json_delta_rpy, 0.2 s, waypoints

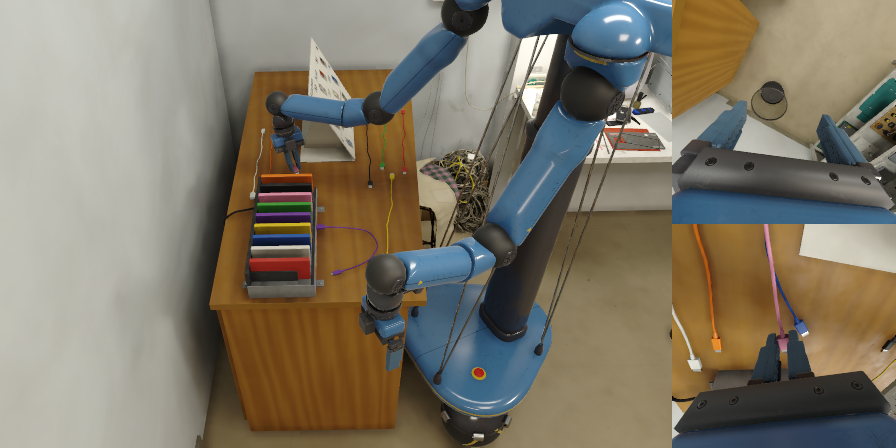R 448 -519 807, -11 18 -98, -99 8 13, 15. L 565 297 928, 0 0 -100, 0 100 0, 94. Base. Camera 923 887 1915, -30 -67 -68, -91 42 -1

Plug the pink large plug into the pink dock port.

{"right": {"position": {"x": -16.7, "y": 25.5, "z": 4.7}, "rotation": {"roll": -5.0, "pitch": 2.3, "yaw": -6.9}, "grip": 0.00}, "left": {"position": {"x": -0.2, "y": 0.0, "z": 0.1}}, "base": {"forward": 0.0, "left": -0.1, "turn_left": 0.0}}
